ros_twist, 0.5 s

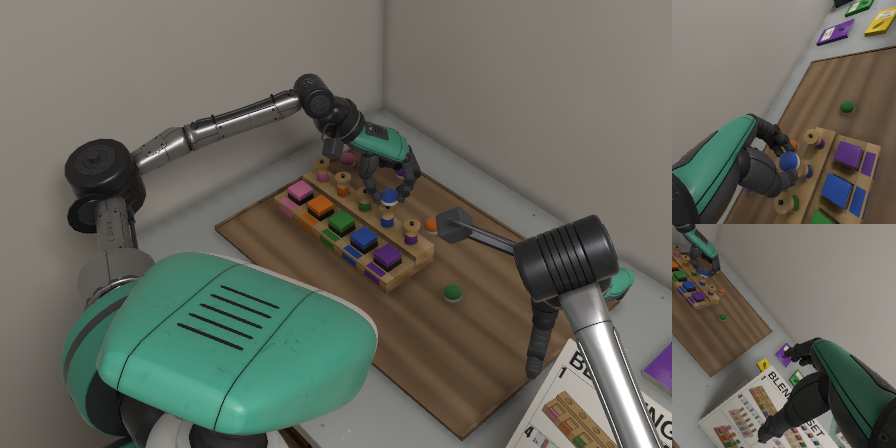R 418 -112 360, 0 -1 -100, 91 42 0, 96, tips 15 -12 123, 21 106 124, 4 106 125, -13 107 122, -28 104 102. L 577 373 120, 5 -3 -100, -87 49 -6, 24, tips 15 -27 124, 24 -65 126, 6 -67 125, -10 -42 56, -22 -42 51. Base. Camera -60 -443 1009, 40 61 -68, 83 -56 -2

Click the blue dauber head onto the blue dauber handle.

right_twist: {linear: {x: 0.000, y: 0.000, z: 0.000}, angular: {x: 0.00, y: 0.00, z: 0.00}}
right_gripper: {position: 0.096}
right_thumb: {thumb_x: 0.000, thumb_y: 0.000, thumb_z: 0.000}
right_index: {index_x: 0.000, index_y: 0.000, index_z: 0.000}
right_middle: {middle_x: 0.000, middle_y: 0.000, middle_z: 0.000}
right_ring: {ring_x: 0.000, ring_y: 0.000, ring_z: 0.000}
right_little: {little_x: 0.000, little_y: 0.000, little_z: 0.000}
left_twist: {linear: {x: -0.002, y: 0.003, z: -0.013}, angular: {x: -0.02, y: 0.01, z: -0.02}}
left_gripper: {position: 0.009}
left_thumb: {thumb_x: -0.001, thumb_y: 0.002, thumb_z: 0.000}
left_index: {index_x: 0.000, index_y: 0.000, index_z: 0.000}
left_middle: {middle_x: 0.000, middle_y: 0.000, middle_z: 0.000}
left_ring: {ring_x: 0.000, ring_y: 0.000, ring_z: 0.000}
left_little: {little_x: 0.000, little_y: 0.000, little_z: 0.000}
cmd_vel: {linear: {x: 0.000, y: 0.000}, angular: {z: 0.000}}
